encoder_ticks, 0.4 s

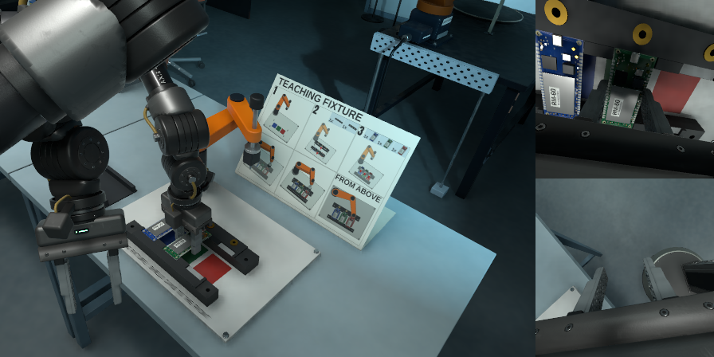R joints 121 -7 -116 137 -68 24 137, 307 -164 219, -3 -50 -87, -100 6 0, 50. L joints 91 6 -122 91 -56 0 -159, 502 72 29, 1 -3 -100, 44 -90 4, 44. Torso joints 822. Base. Camera 338 -586 758, 36 70 -62, 92 -39 10
3423,1968,726,3610,1273,2326,3602,50,3085,2117,656,3086,1412,2046,240,44,822,0,0,2048

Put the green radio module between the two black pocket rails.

3423,1968,726,3610,1273,2326,3601,50,3085,2102,651,3072,1397,2055,244,32,822,0,0,2048
